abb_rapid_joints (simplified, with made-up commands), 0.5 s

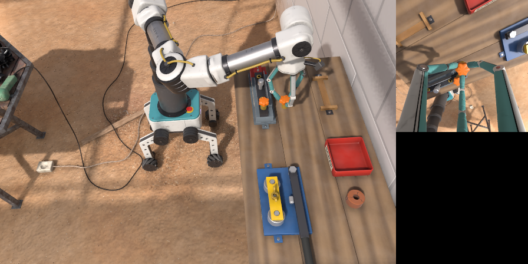R joints 66 75 -40 78 -103 110 -37, 496 -553 998, 1 -1 -100, -82 -57 0, 28, tips 0 -18 198, 18 11 199, -19 12 199. Torso joints 323. Base. Camera 294 -1316 1865, -8 60 -80, 99 0 -11
MoveAbsJ [65.6,74.9,-40.4,78.3,-102.9,110.0,-36.7], v10, fine, tool0;
g_MoveTo 28.3;
Set_thumb [0.0,-18.3,197.6];
Set_index [17.6,10.9,198.5];
Set_middle [-19.3,11.7,199.4];
Set_torso [322.7];
Set_base [0.0,0.0,0.0];

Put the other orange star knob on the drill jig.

MoveAbsJ [64.2,75.2,-41.5,93.0,-96.9,110.2,-84.6], v200, fine, tool0;
g_MoveTo 34.1;
Set_thumb [0.0,12.1,186.1];
Set_index [-26.0,-10.6,175.6];
Set_middle [26.7,-13.3,174.4];
